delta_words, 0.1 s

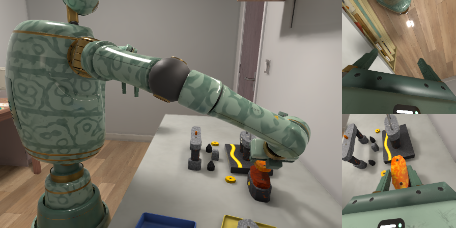R 281 315 659, 8 64 77, 99 0 -11, 44. L -215 238 1283, 0 100 0, -67 0 75, 110. Base. Camera 422, 1 26 96, 100 -2 0

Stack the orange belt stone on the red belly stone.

R down 25 near 2 tipaway 0 close 6 L right 0 B500500500
